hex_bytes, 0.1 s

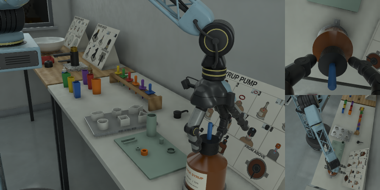R 181 402 719, 0 100 -1, 79 0 61, 64, tips 0 -45 176, 30 124 157, 0 43 178, -30 125 157. Camera 576, 0 36 93, 100 0 0

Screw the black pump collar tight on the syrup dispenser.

8008008007FF7FD5AF93D800800800800800800800800800800800800
